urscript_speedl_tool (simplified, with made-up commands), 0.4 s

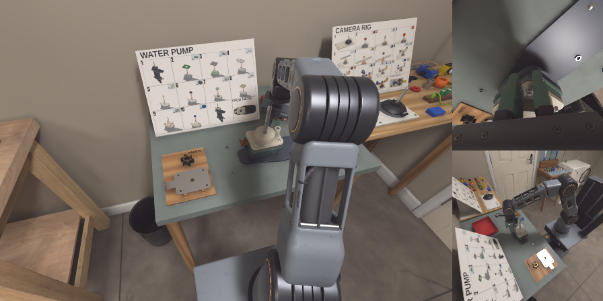R 163 495 560, -3 100 -2, 93 1 -37, 16. Base. Head -14 49. Camera 590, 0 75 66, 100 0 0

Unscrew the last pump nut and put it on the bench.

speedl(in_tool([-0.010, 0.023, 0.000, 0.00, 0.01, 1.82]), a=5)
rq_move(212)
set_base([0.000, 0.000, 0.000])
set_head([0.00, 0.00])
